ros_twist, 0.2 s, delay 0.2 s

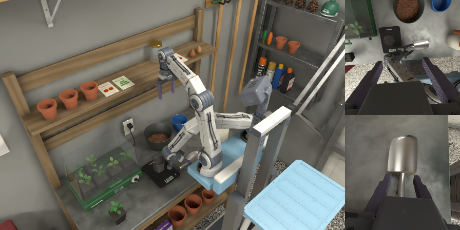R 525 121 66, 5 -64 -77, -100 -8 0, 44. L 635 185 567, 0 0 -100, 0 -100 0, 80. Camera -365 992 1521, 58 -49 -65, -65 -76 0

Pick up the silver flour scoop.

right_twist: {linear: {x: 0.007, y: -0.031, z: -0.059}, angular: {x: -0.13, y: -0.02, z: 0.01}}
right_gripper: {position: 0.044}
left_twist: {linear: {x: 0.000, y: 0.000, z: 0.000}, angular: {x: 0.00, y: 0.00, z: 0.00}}
left_gripper: {position: 0.080}
